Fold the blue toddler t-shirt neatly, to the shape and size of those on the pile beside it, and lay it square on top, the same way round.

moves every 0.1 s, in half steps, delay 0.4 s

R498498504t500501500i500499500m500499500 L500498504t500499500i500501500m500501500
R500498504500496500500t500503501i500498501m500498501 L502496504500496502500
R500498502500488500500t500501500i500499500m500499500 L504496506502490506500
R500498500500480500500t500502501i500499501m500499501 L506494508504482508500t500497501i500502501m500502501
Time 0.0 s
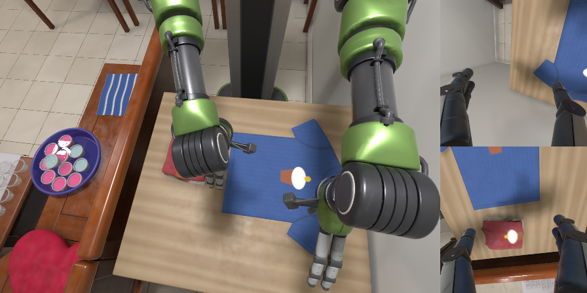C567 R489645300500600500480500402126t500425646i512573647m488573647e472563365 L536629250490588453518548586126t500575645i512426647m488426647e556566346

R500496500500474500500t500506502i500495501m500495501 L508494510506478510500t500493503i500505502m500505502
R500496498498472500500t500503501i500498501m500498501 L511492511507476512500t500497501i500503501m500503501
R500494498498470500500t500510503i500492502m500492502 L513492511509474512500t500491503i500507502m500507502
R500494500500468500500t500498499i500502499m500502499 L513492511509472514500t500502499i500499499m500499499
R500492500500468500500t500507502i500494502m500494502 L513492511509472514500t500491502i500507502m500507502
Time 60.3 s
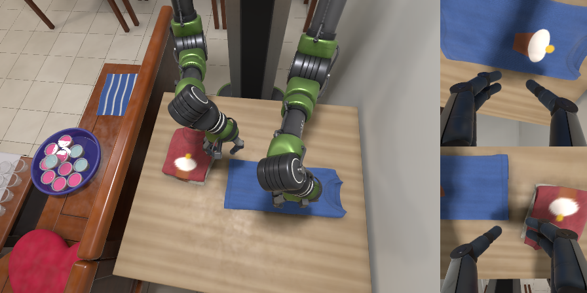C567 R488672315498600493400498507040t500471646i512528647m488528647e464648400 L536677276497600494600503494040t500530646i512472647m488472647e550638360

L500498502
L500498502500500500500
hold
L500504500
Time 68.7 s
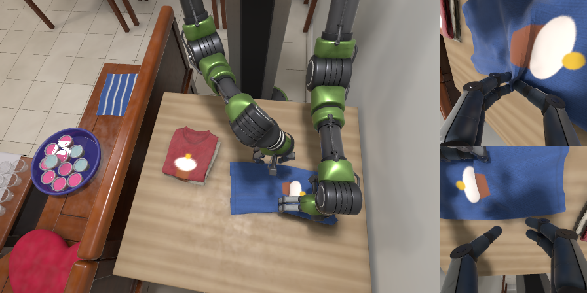C567 R528679309500600500401500513040t500471646i512528647m488528647e478642389 L536695275439579507578561491000t500507641i512489646m488491645e564639359

R526518499
R520516501
R516514501
R512510501
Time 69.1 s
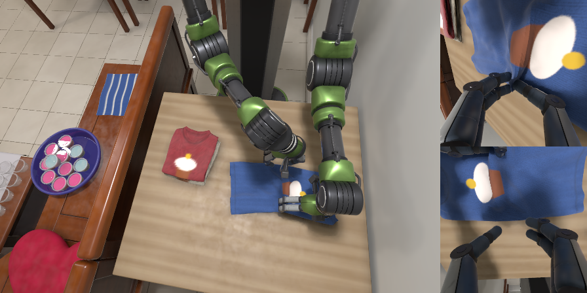C567 R535682308500600500401500513040t500471646i512528647m488528647e481640388 L536695275439579507578561491000t500507641i512489646m488491645e564639359

R508506502
hold
R500500502
hold
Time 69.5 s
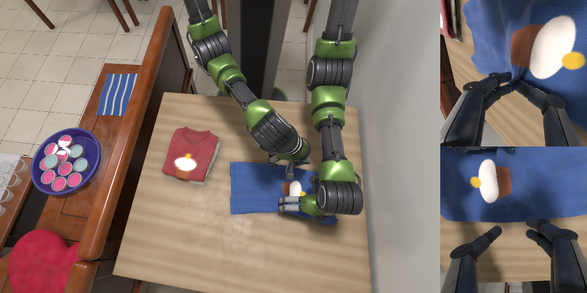C567 R538685308500600500401500513040t500471646i512528647m488528647e482640387 L536695275439579507578561491000t500507641i512489646m488491645e564639359

hold
hold
hold
R496498502
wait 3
R498506502
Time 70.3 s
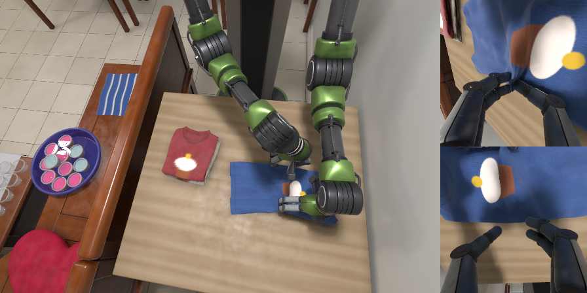C567 R539685308500600500401500513040t500471646i512528647m488528647e483640387 L536695275439579507578561491000t500507641i512489646m488491645e564639359

R500514500
R500522500
R500526500
R498530500
R498532500
